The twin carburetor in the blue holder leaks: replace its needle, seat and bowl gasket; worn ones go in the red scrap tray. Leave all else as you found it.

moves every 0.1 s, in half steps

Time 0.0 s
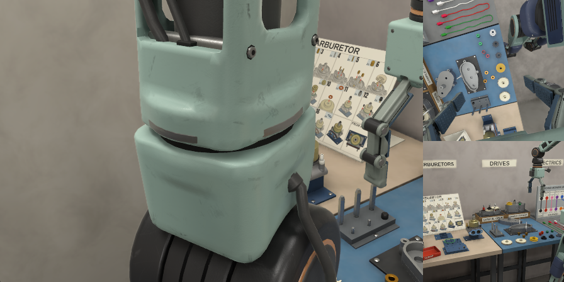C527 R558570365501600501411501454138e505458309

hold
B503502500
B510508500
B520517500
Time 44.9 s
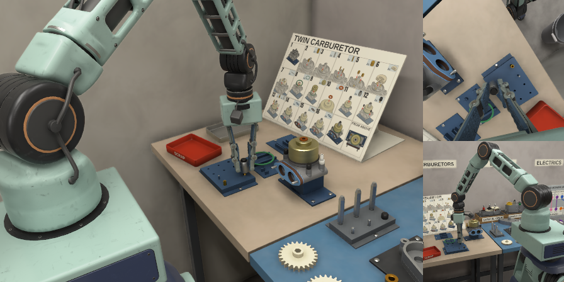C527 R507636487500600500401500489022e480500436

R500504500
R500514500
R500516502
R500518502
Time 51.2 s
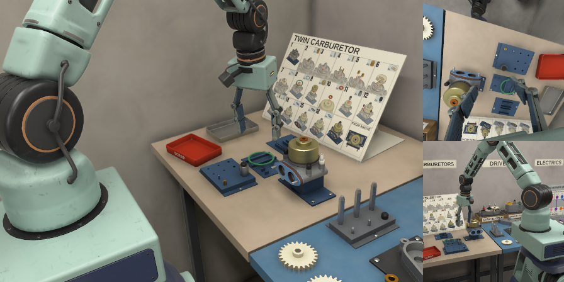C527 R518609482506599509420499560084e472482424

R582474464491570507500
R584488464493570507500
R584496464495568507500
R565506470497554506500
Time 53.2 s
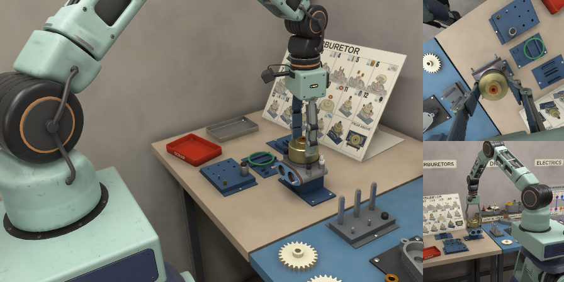C527 R542615472500600500478500598070e483495430

hold
hold
R500500500500500500491
hold
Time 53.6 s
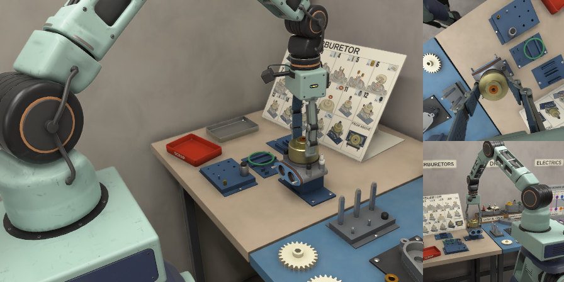C527 R542615472500600500478500598070e483495430

hold
hold
hold
R500482500
R500464500
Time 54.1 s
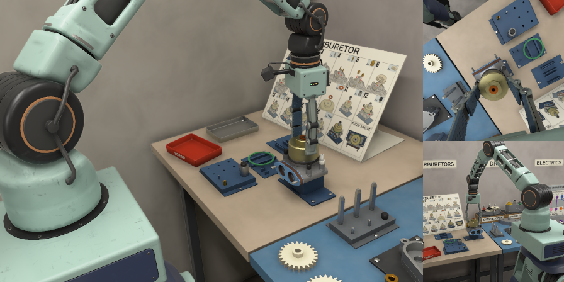C527 R542612472500600500478500598069e483495430

R500448500
R496444498
R479448490
R457458477
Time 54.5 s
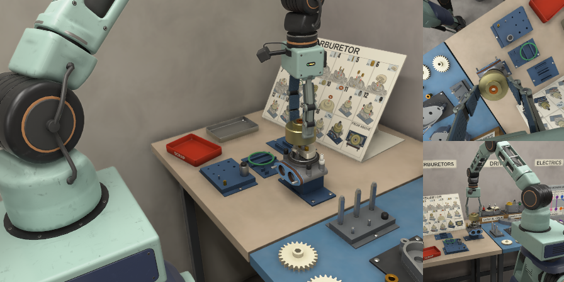C527 R539602470500600500478500598069e479488427

R438480467
R427506462
R429532464e474472481
R438546469e485486490
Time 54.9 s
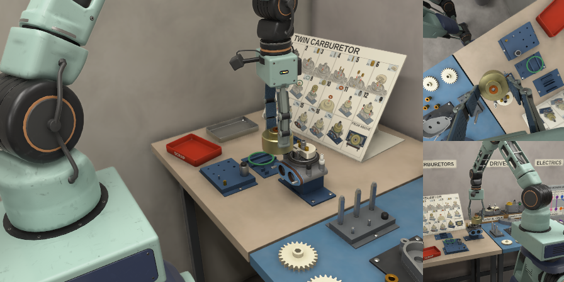C527 R524604462500600500478500598069e471479421

R449560474e496502504
R460572481e506514515
R470580485e517526522
R479584488e525534525
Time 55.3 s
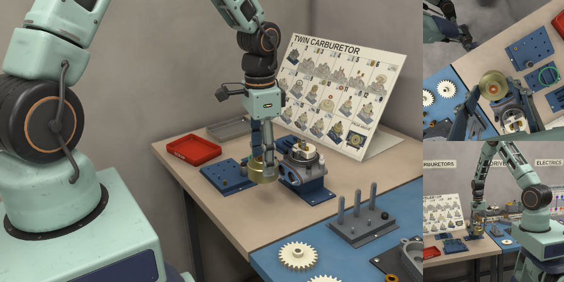C527 R516621458499600500478500598069e472482424

R489580491e529538527
R494576497e529540527
R496558498e522534520
R498540498e516524512
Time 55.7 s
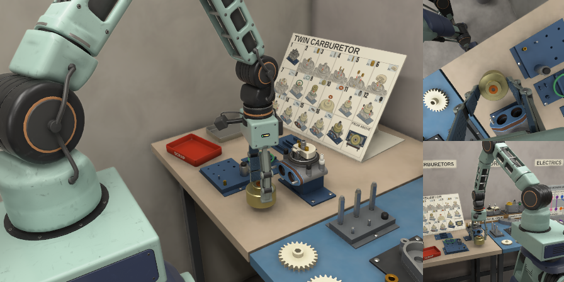C527 R515636457499600500478500598069e478491430

R500526500e513516509
R500522500e511514507
R500514500e504508504
Re500502500
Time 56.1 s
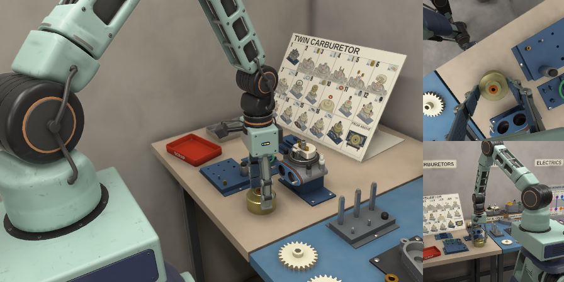C527 R515640457500600500478500598069e480494431

hold
hold
R500500500500500498510
hold
R500500500500500500500
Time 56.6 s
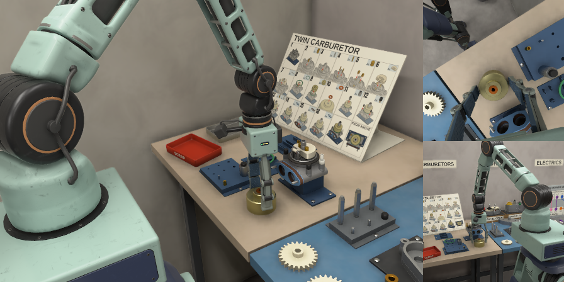C527 R515640457500600500478500598080e479494432

hold
hold
hold
R500476500
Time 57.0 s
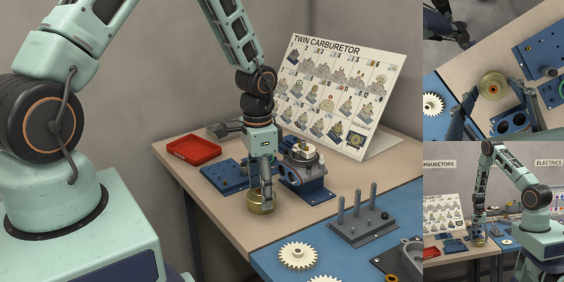C527 R515639457500600500478500598080e479494431

R502448500500504500500
R504424502500526500503
R509414505500550500500
R519410512498562500500
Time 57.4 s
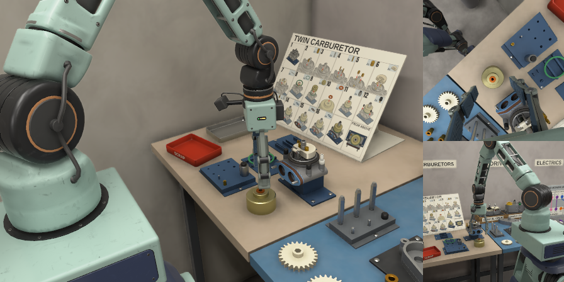C527 R516622458500600501503499600083e472485428

R535412520498568500500
R556428530498570500500
R575450538500568500500
R585476543500566500500e530542531
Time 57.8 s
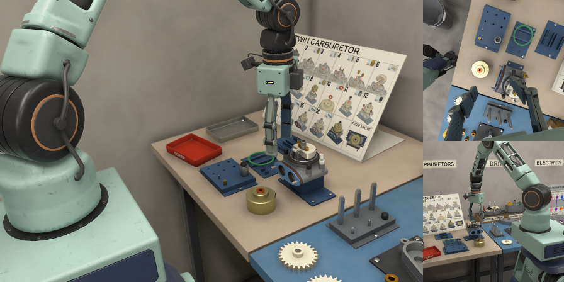C527 R529608465500600500553500585083e468484430

R583496543498562500500e538554536
R566504535500550498500
R545508523500534498500
R523504509502518498500
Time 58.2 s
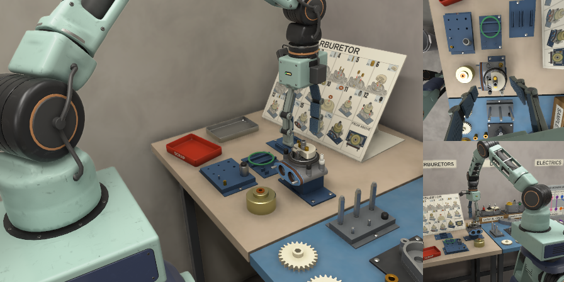C527 R542609471499600499577501563083e475495436

R508502503
hold
hold
R500516500
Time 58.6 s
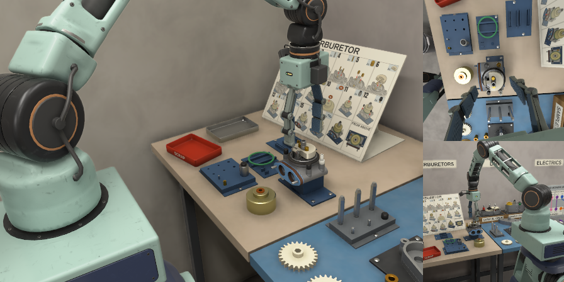C527 R542609472500600500578500563083e475495436

R500534500
R500548500
R498550500
R498544500
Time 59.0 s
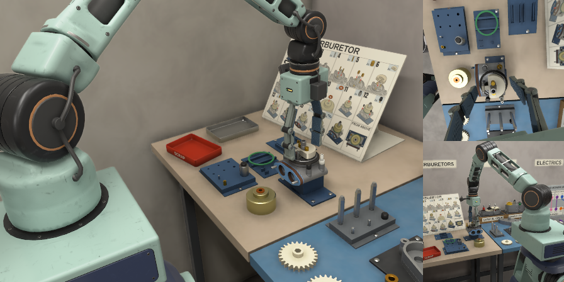C527 R542619472500600500578500563083e477499438

R500534500
R500518500
hold
hold
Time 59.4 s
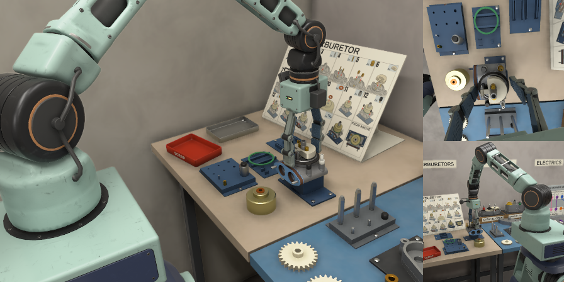C527 R542622472500600500578500563083e478502439

R500500500500500500491
hold
hold
hold
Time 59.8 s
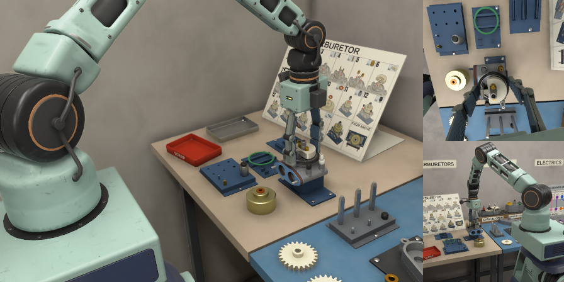C527 R542622472500600500578500563074e478502439

hold
R500494500
R500490500
hold
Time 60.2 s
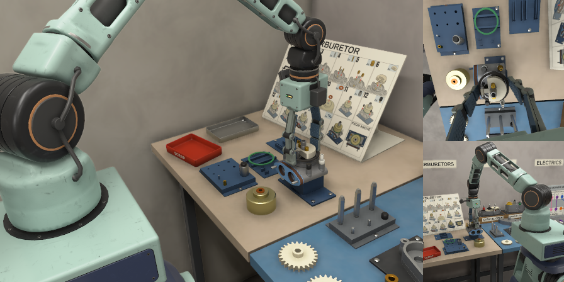C527 R542621472500600500578500563074e478501439

hold
hold
R500490500
R500476500
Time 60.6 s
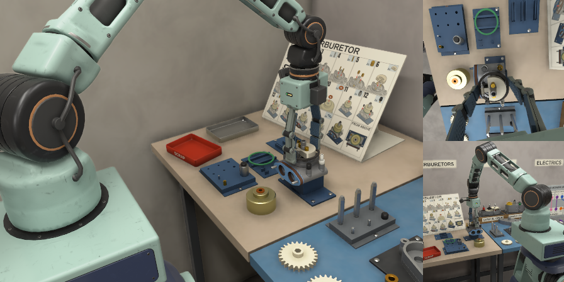C527 R542619472500600500578500563074e478501439

R500462500
R500456500
R500456500
R500462500
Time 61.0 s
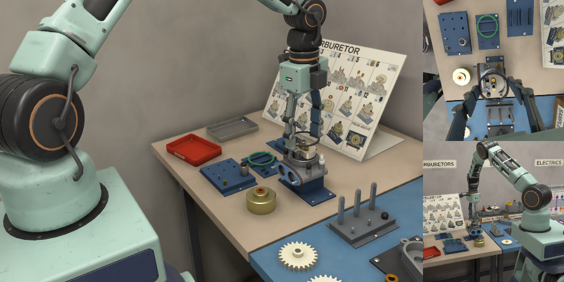C527 R542610472500600500578500563074e475496437

R502478500
R500494500
R500500500
hold
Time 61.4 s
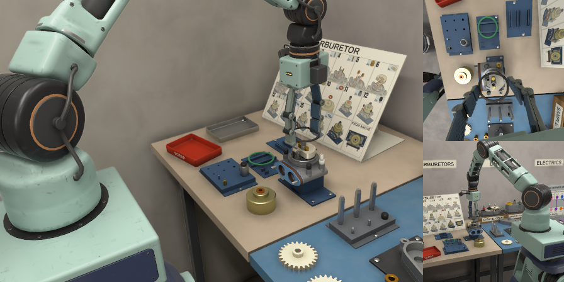C527 R542608472500600500578500563074e475495436

R500498500500498500500
R491486507500492500500
R478472519500484500500
R452476540500476500500
